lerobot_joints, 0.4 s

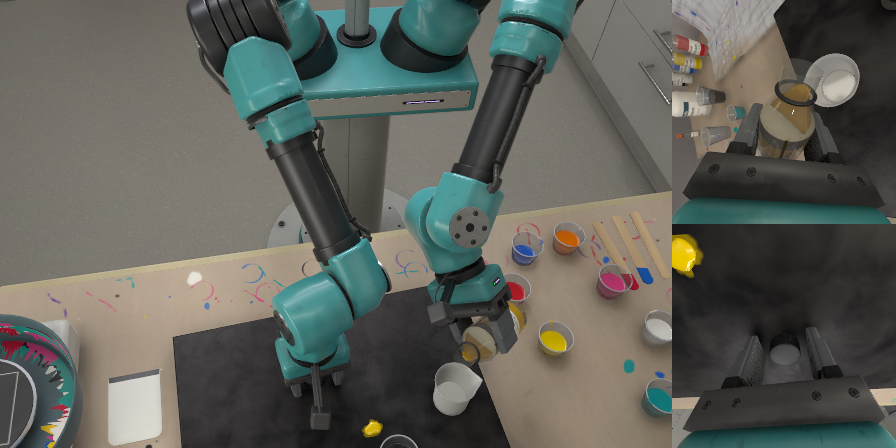R joints -9 61 75 -26 49 -165, 760 -149 50, 1 0 -100, 22 -98 0, 52. L joints -15 54 80 92 -44 39, 767 96 139, 66 32 -68, -35 -67 -65, 50. Camera 1159 -149 957, -60 5 -80, 9 100 0
{"right_j1.pos": -9.0, "right_j2.pos": 61.4, "right_j3.pos": 75.1, "right_j4.pos": -26.5, "right_j5.pos": 49.3, "right_j6.pos": -165.4, "right_grip.pos": 55, "left_j1.pos": -15.0, "left_j2.pos": 54.4, "left_j3.pos": 80.3, "left_j4.pos": 92.4, "left_j5.pos": -43.7, "left_j6.pos": 38.7, "left_grip.pos": 53}

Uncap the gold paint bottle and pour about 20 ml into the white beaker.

{"right_j1.pos": -9.3, "right_j2.pos": 60.7, "right_j3.pos": 75.1, "right_j4.pos": -26.2, "right_j5.pos": 50.0, "right_j6.pos": -165.6, "right_grip.pos": 55, "left_j1.pos": -15.0, "left_j2.pos": 54.8, "left_j3.pos": 79.6, "left_j4.pos": 93.8, "left_j5.pos": -44.9, "left_j6.pos": 36.9, "left_grip.pos": 46}
